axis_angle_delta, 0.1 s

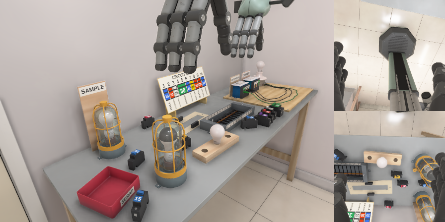R 433 -209 421, 0 0 -100, 0 100 0, 126, tips 0 -75 145, 23 74 147, 0 74 147, -23 74 147. L 382 152 457, 0 -1 -100, 0 -100 1, 126, tips 0 76 145, 23 -74 147, 0 -74 147, -23 -74 147. Base. Camera 219 433 494, 61 -70 -38, -77 -64 -6

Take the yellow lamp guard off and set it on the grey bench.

right position: 0.3 -0.5 -0.2; rotation: 0.83 0.55 -0.09 0.4
left position: 0.3 -0.5 0.0; rotation: 0.83 0.56 -0.08 0.4
base: 3.0 -3.6 0.1
